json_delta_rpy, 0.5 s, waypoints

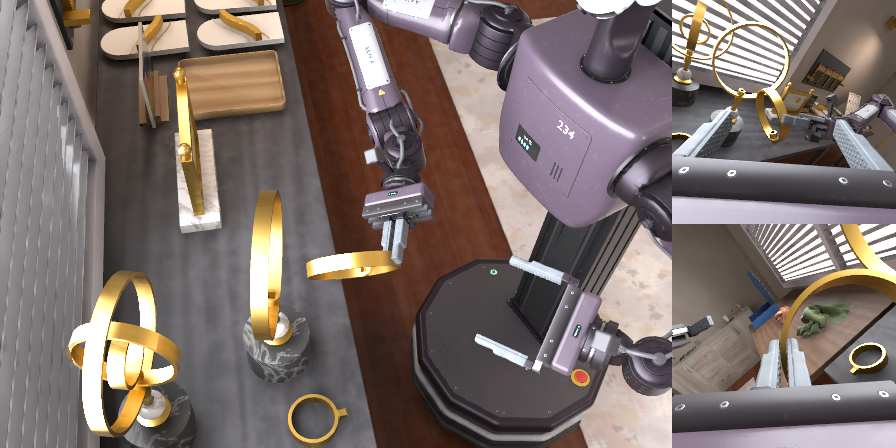R 473 31 270, 61 79 -7, 66 -56 -51, 7. L 418 218 358, 50 -86 -8, -77 -48 42, 110. Camera 875 539 1223, -30 -51 -81, -87 49 1

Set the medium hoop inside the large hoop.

{"right": {"position": {"x": 58.0, "y": 1.8, "z": 55.0}, "rotation": {"roll": 8.7, "pitch": -26.2, "yaw": -2.6}, "grip": 0.00}, "left": {"position": {"x": -0.1, "y": 0.0, "z": 0.2}, "rotation": {"roll": -0.1, "pitch": -0.1, "yaw": -0.1}}}
